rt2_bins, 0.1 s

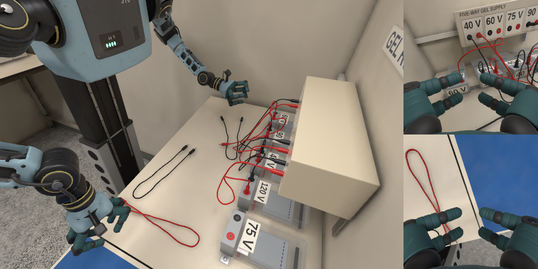R 279 -343 88, 15 0 -99, -30 -95 -5, 23, tips 19 -20 109, 19 20 109, -19 20 109, -19 -20 109. L 416 345 157, 98 -14 -16, -17 -97 -19, 24, tips 19 20 109, 19 -20 109, -19 -20 109, -19 20 109. Base. Camera 591 -441 580, -36 69 -63, 89 45 -2

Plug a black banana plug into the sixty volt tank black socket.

0 128 128 128 128 128 128 201 128 128 128 128 128 128 128 128 128 128 128 128 121 127 124 146 144 116 201 128 128 128 128 128 128 128 128 128 128 128 128 128 128 128
